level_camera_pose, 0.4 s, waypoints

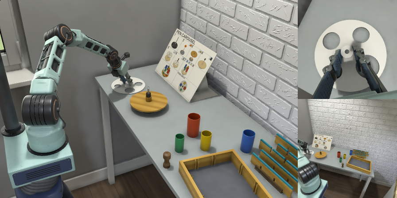R -127 924 1666, 26 85 46, 87 0 -49, 30. Base. Camera 958, 0 53 85, 100 0 0
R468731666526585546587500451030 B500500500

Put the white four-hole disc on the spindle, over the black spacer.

R468728666526585547587500451022
